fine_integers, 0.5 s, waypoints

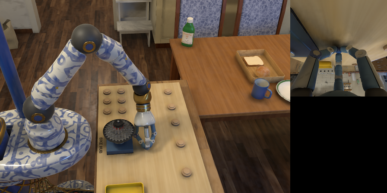R 462 -45 33, 4 -52 -85, 88 -39 28, 12, tips 0 -13 148, 12 7 148, -12 7 148. Base. Camera 353 -826 995, 9 75 -66, 99 -11 1
46165,-4451,3279,22515,13643,-3352,1171,0,-1317,14751,1209,727,14768,-1234,721,14788,0,0,0

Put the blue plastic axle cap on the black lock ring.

46179,-4483,3228,22517,13643,-3353,0,0,-761,14423,497,326,14338,-368,194,14317,-6,15,-1
